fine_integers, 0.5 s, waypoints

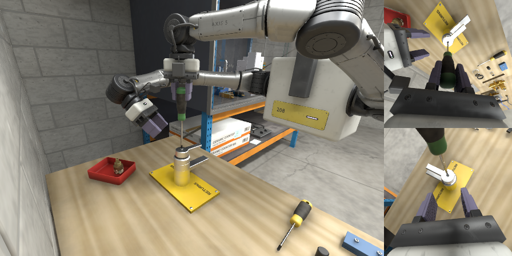R 587 -184 209, -50 50 -71, 71 71 0, 52. L 529 -130 322, 1 1 -100, -72 69 0, 28. Base. Camera 804 343 426, -52 -78 -36, -84 55 2
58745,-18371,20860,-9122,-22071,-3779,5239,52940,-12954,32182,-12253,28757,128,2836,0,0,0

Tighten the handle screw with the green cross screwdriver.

58704,-18382,20839,-9122,-22072,-3779,5239,52882,-12677,31982,4121,30875,93,8,-42,-7,2
